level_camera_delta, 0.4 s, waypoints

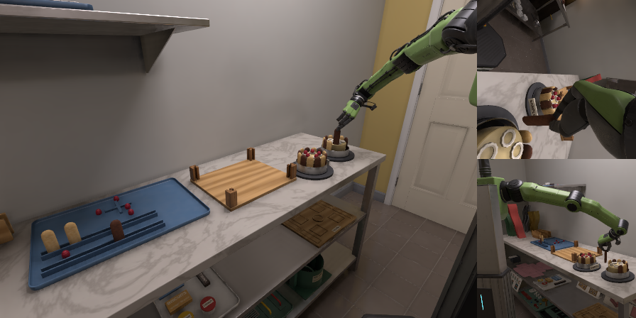R 476 337 1143, -54 82 17, -39 -7 -92, 0, tips 15 38 124, 16 59 125, 7 44 63, -10 42 56. Base. Camera 1323, -1 39 92, 100 3 0

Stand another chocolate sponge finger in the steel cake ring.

R500527501500500500501t501508497i501491497m500500500r500500500 B500500500
